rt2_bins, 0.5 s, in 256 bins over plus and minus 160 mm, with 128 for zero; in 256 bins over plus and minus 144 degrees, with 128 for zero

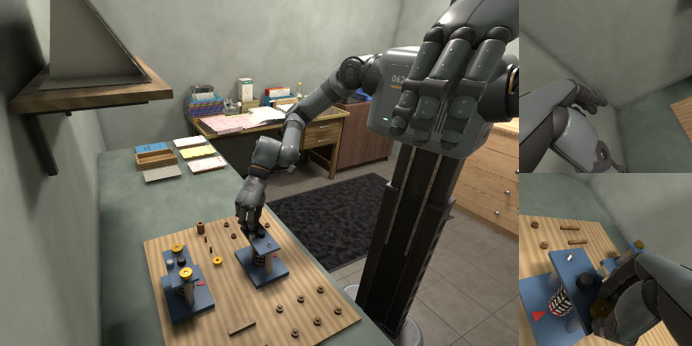R 496 -232 142, 1 1 -100, 94 34 1, 19, tips 15 27 123, 25 64 124, 6 61 123, -13 41 65. L 579 180 586, 0 0 -100, -100 -1 0, 96, tips 17 13 122, 29 -106 123, 6 -107 125, -18 -107 121. Base. Camera 917 281 674, -57 -66 -48, -76 65 1

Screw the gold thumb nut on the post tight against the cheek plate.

0 127 127 128 128 128 122 247 129 130 127 127 125 127 128 126 127 128 128 125 128 128 128 128 128 128 0 128 128 128 128 128 128 128 128 128 128 128 128 128 128 128
